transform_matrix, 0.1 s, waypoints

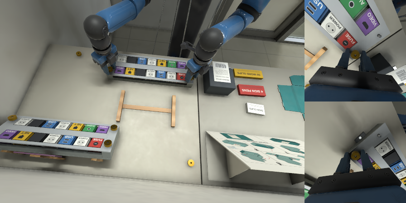R 422 -220 57, 0 0 -100, -98 21 0, 34. L 290 140 58, 0 0 -100, -85 52 0, 34. Base. Camera 737 106 644, -39 -12 -91, -42 91 6
right matrix: -0.211 -0.977 -0.001 0.422 -0.977 0.211 0.003 -0.220 -0.003 0.001 -1.000 0.057; gripper: 0.034
left matrix: -0.520 -0.854 0.002 0.290 -0.854 0.520 -0.002 0.140 0.000 -0.003 -1.000 0.058; gripper: 0.034
base: 0.000 0.000 0.000

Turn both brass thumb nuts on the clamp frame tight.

right matrix: 0.496 -0.868 -0.003 0.422 -0.868 -0.496 0.002 -0.219 -0.003 0.001 -1.000 0.058
left matrix: 0.184 -0.983 0.001 0.290 -0.983 -0.184 0.001 0.140 0.000 -0.001 -1.000 0.058
